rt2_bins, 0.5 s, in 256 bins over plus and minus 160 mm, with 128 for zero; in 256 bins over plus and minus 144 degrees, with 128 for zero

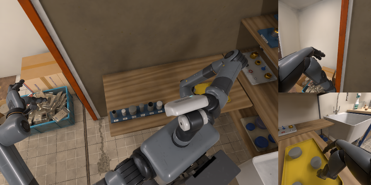R 221 -479 77, 24 -55 -80, -95 -28 -10, 38, tips 16 9 124, 27 84 125, 6 44 75, -13 41 67. L 566 372 572, 51 -53 -67, -86 -37 -36, 96, tips 17 13 122, 29 -106 123, 6 -107 125, -18 -107 121. Camera -19 228 1208, 42 -29 -86, -59 -80 -2

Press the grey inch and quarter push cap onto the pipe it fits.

0 123 117 126 129 129 126 154 128 128 128 128 128 128 128 128 128 128 128 128 128 128 128 128 128 128 0 128 128 128 128 128 128 128 128 128 128 128 128
